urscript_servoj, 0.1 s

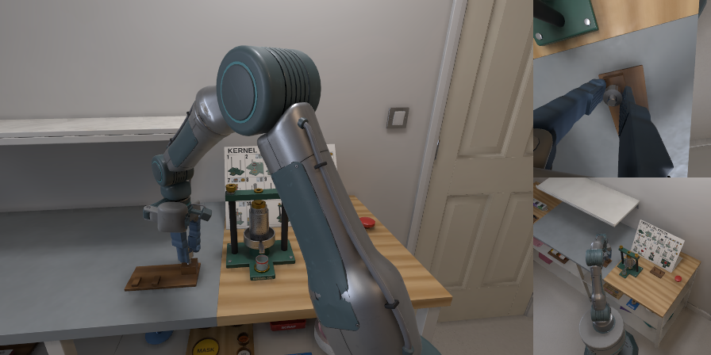R joints -38 26 100 0 55 -22, 460 333 63, 1 0 -100, -87 49 -1, 26. Torso joints 71. Base. Camera -180 167 515, 93 -8 -35, -9 -100 -1
servoj([-0.6631, 0.4453, 1.7381, -0.0085, 0.9515, -0.3880])
rq_move(180)
set_torso([0.071])
set_base([0.000, 0.000, 0.0000])

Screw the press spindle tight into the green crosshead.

servoj([-0.6626, 0.4380, 1.7307, -0.0074, 0.9662, -0.3892])
rq_move(208)
